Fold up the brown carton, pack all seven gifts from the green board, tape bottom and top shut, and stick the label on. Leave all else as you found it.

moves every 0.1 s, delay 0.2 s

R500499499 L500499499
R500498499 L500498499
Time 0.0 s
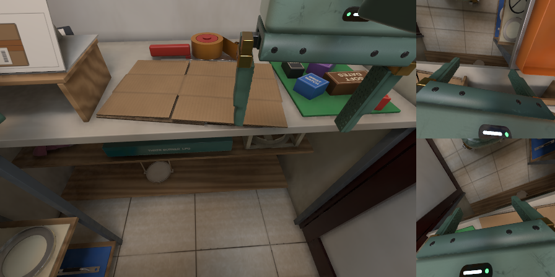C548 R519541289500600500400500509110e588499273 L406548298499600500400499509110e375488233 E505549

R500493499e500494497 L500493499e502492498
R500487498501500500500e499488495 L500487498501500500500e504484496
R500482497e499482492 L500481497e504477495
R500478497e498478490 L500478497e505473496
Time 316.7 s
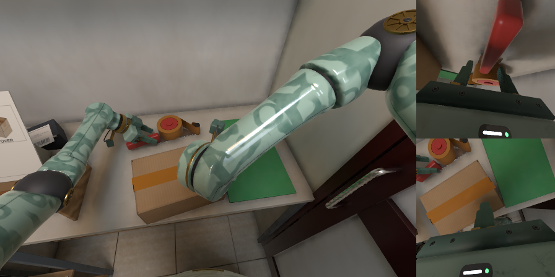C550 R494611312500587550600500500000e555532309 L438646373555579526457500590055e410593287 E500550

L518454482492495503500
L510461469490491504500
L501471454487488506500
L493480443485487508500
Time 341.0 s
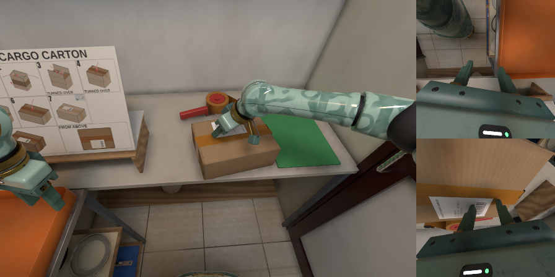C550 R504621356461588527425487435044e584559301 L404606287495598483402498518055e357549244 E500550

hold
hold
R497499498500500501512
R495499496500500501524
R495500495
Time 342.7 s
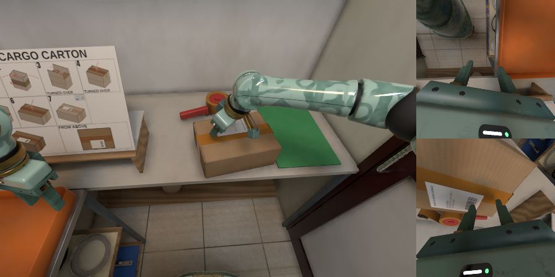C550 R503616354473593525439503421032e579551305 L404606287495598483402498518055e357549244 E500550

R514494507504478477500
R514494507505478477487
R514495507505478477500
R514497508505478477500
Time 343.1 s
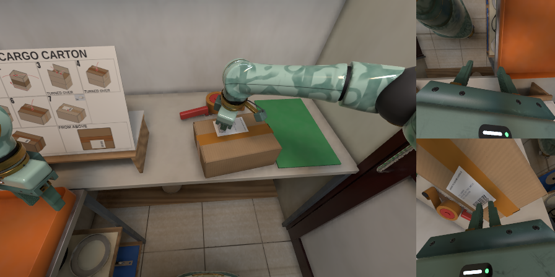C550 R509614357496597525472523407000e571546307 L404606287495598483402498518055e357549244 E500550

R514499508505478477500
R514500509505478477500
R513501509504478477500
R513502509504478477500
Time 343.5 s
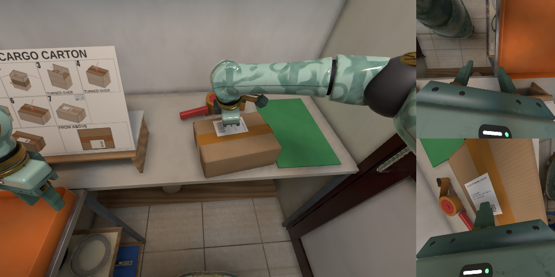C550 R514613360516593533507533406000e567544308 L404606287495598483402498518055e357549244 E500550

R513503509505478477500
R513503509505478477500e493501501
R512503509505478477500e496500500
R511502509505478478500e498501500
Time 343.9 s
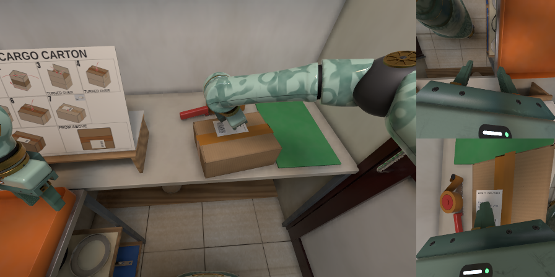C550 R520614364534580549552528419000e562544309 L404606287495598483402498518055e357549244 E500550

R510503509504478478500
R509504508504480479500
R507507506504484484500
R505511504503489489500
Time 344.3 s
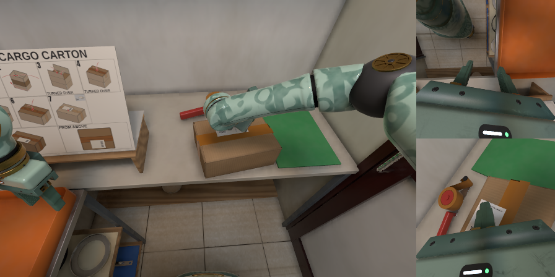C550 R525616368539564566581510442000e562545309 L404606287495598483402498518055e357549244 E500550

R503515502
R501515500500498498500
R500510499
hold
